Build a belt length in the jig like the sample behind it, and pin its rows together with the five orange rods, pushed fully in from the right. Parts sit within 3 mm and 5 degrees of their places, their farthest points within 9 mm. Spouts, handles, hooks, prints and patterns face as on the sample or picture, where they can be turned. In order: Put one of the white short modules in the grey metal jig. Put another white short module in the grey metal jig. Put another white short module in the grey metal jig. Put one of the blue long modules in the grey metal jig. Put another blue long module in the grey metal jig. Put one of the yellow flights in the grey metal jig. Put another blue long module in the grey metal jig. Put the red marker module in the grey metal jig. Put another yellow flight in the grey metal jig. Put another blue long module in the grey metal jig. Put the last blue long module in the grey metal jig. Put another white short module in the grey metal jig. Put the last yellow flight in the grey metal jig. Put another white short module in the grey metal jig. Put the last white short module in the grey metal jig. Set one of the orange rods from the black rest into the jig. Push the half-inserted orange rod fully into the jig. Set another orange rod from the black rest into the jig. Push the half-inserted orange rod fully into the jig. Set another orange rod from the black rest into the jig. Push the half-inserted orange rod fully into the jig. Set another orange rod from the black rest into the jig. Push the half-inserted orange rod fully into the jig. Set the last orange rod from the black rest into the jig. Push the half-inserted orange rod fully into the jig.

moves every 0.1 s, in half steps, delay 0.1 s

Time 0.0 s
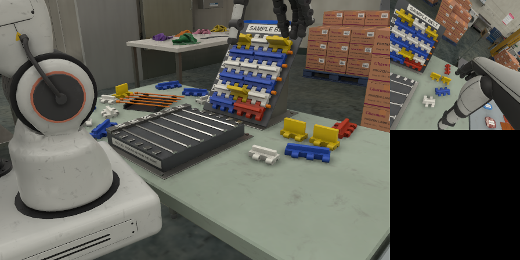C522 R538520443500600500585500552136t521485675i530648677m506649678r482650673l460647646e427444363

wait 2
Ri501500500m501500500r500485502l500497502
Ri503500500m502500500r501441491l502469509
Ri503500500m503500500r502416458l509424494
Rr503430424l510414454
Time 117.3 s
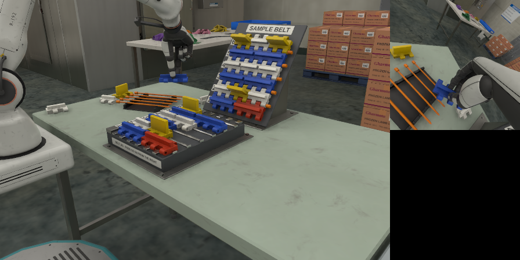C522 R478568572500600502515498599006t521553677i534579678m508581678r486561580l469559572e395470486

R519486390497524500500
R518484389497524500500t501519493m500490495
R519484390497524500500
R521486392497524500500
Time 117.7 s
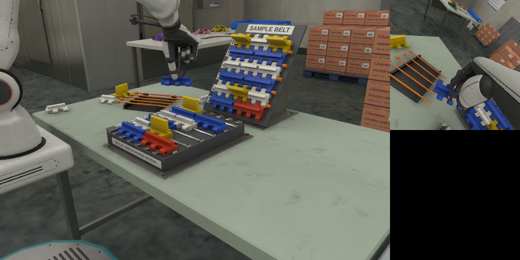C522 R483565545500600503534497594006t521553677i534579678m509581678r486561580l469559572e385465475

R519486390496524502500
R519486390496522502500
R521486389497524500500
R522486390497524500500
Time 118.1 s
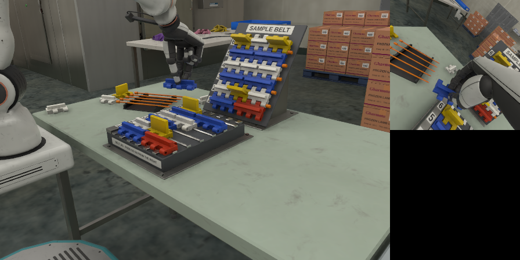C522 R487562524500600502549498587006t521553677i534579678m509581678r486561580l469559572e380464471

R521484392497524500500
R521486389497524500500
R519486390497524500500
R519490387497524500500
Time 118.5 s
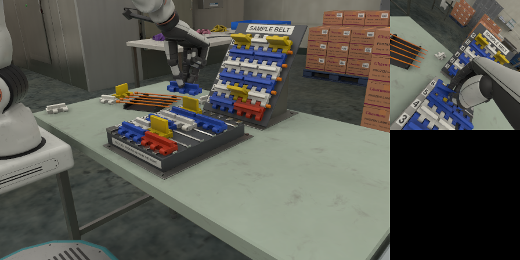C522 R491559500501600503564497577006t521553677i534579678m509581678r486561580l469559572e375464468

R518498392497524500500
R513516395496522502500
R507536398496518502500
R497556421497512500500
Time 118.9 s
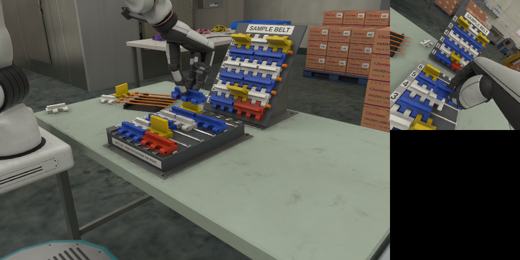C522 R494560475501600502577498564006t521553677i534579678m509581678r486561580l469559572e376464466

R489566441497508500500
R487558467
R489542485
R494522495
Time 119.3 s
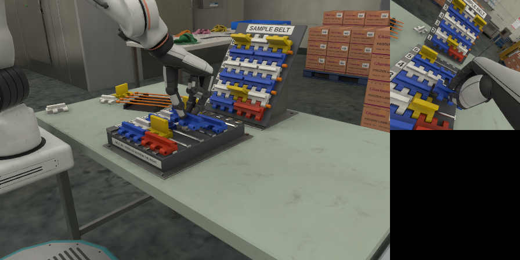C522 R493573462500600502581499559006t521553677i534579678m509581678r486561580l469559572e380464464

R497506500499500499500
hold
hold
hold
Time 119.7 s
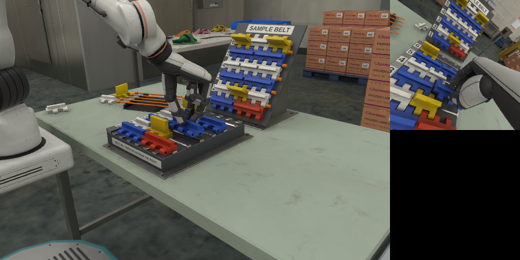C522 R492575461501600501581499559006t521553677i534579678m509581678r486561580l469559572e380464464

hold
R499498501t501518494m499489495
R499498504
hold
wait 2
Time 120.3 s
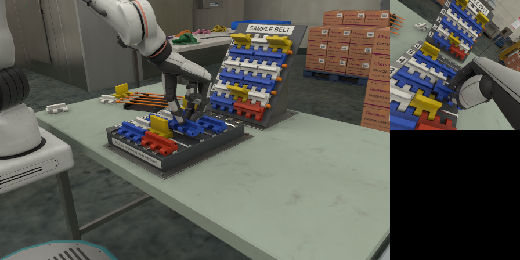C522 R492575462501600501581499559006t521553677i534579678m509581678r486561580l469559572e380464464

R497500500501496499500
R497504500503490497500
R497508500501490496500
R499510501
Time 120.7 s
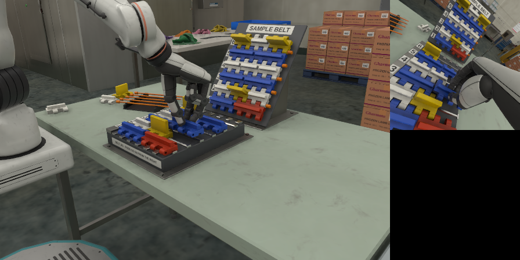C522 R492576462502600502578497563006t521553677i534579678m509581678r486561580l469559572e381465464

R497510503
R497508503
R497508503
R499510501
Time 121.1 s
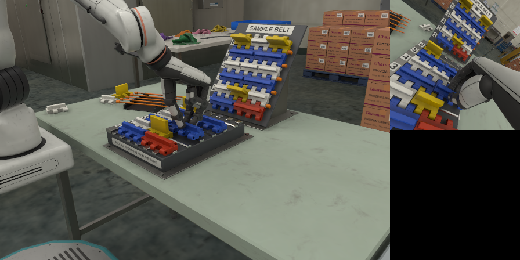C522 R492578462503600502577496563006t521553677i534579678m509581678r486561580l469559572e382465463

R497510500
R497508500
R499506501
hold
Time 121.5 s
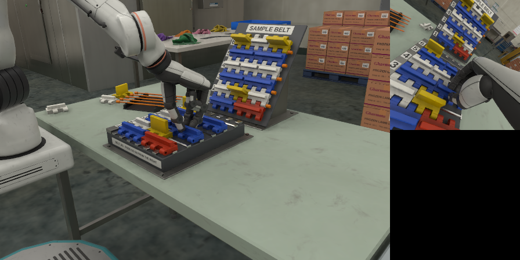C522 R492580463503600502577496563006t521553677i534579678m509581678r486561580l469559572e383465463

hold
Rt500514496i499493498m499491496
R500498500t500505499i500498499m500497499
R500496500t500499500i500501500m500501500
R500494500t500499500i500501500m500501500
R497486500t500498500i500502500m500502500
R499476501i500502500m500502500
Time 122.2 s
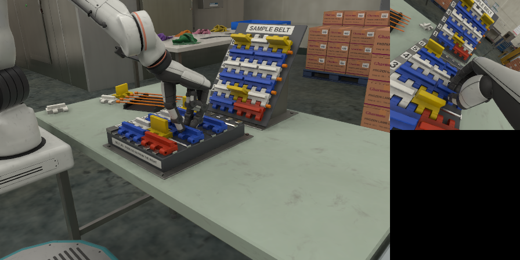C522 R492580462503600502577496563010t521550677i534580678m509582678r486561580l469559572e383465463

R500458511t500495500i500506500m500505500r500499502l500499502
R501444528500502500500t500491500i500510500m500509500r500500505l500500504
R501442558500512500500m500507500r500499506l500499505
R501454582500520500500t500496500r500495506l501497508
